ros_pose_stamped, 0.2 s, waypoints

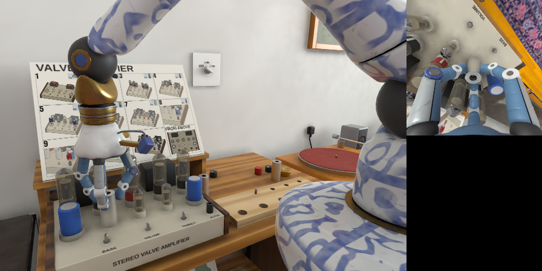R 391 395 913, 3 -1 -100, -22 97 -1, 27, tips 0 -23 145, 17 10 145, -19 11 145. Base. Camera -84 456 1151, 84 -48 -25, -49 -87 1
pose: {position: {x: 0.3914, y: 0.3945, z: 0.9130}, orientation: {x: -0.112, y: 0.994, z: -0.005, w: 0.012}}
gripper: {position: 0.0273}
thumb: {thumb_x: 0.0000, thumb_y: -0.0229, thumb_z: 0.1448}
index: {index_x: 0.0173, index_y: 0.0105, index_z: 0.1449}
middle: {middle_x: -0.0192, middle_y: 0.0106, middle_z: 0.1451}
base: {forward: 0.0000, left: 0.0000, turn_left: 0.000}

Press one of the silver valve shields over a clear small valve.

pose: {position: {x: 0.3909, y: 0.3943, z: 0.9265}, orientation: {x: -0.112, y: 0.994, z: -0.005, w: 0.012}}
thumb: {thumb_x: 0.0000, thumb_y: -0.0238, thumb_z: 0.1448}
index: {index_x: 0.0183, index_y: 0.0105, index_z: 0.1449}
middle: {middle_x: -0.0183, middle_y: 0.0103, middle_z: 0.1450}
base: {forward: 0.0001, left: 0.0001, turn_left: 0.000}
